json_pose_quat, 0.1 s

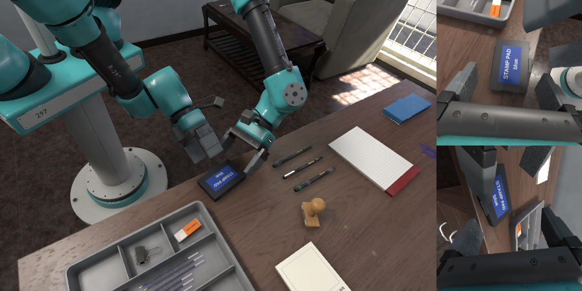R 639 -6 79, 79 -19 -59, 58 -13 81, 94. L 701 41 57, -11 -81 -57, -96 23 -15, 94. Camera 869 -302 551, -36 54 -76, 81 58 4
{"right": {"position": [0.639, -0.006, 0.079], "rotation": [0.356, 0.697, 0.556, 0.280], "gripper": 0.094}, "left": {"position": [0.701, 0.041, 0.057], "rotation": [0.319, 0.522, -0.717, 0.334], "gripper": 0.094}}

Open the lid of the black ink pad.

{"right": {"position": [0.643, -0.006, 0.075]}, "left": {"position": [0.701, 0.040, 0.054], "gripper": 0.087}}
